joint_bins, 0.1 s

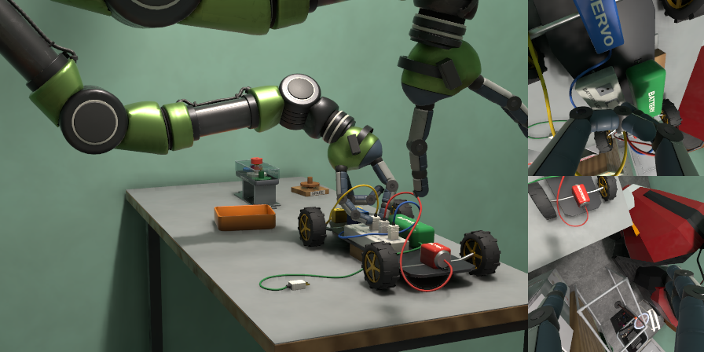R joints -12 68 34 8 -113 14, 811 -51 218, 45 8 -89, 89 -4 45, 126, tips 0 -75 146, 12 74 147, -12 74 147. L joints 14 33 66 42 -54 156, 762 265 69, 22 -40 -89, 96 -9 27, 0, tips 0 14 147, 12 22 97, -12 -11 145. Torso joints 605. Camera 494 -894 359, 7 98 -19, 100 -8 0

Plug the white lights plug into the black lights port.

128 128 128 128 128 128 255 128 128 128 128 128 128 128 128 128 128 128 128 128 128 128 0 128 125 127 128 128 128 128 128 128 128
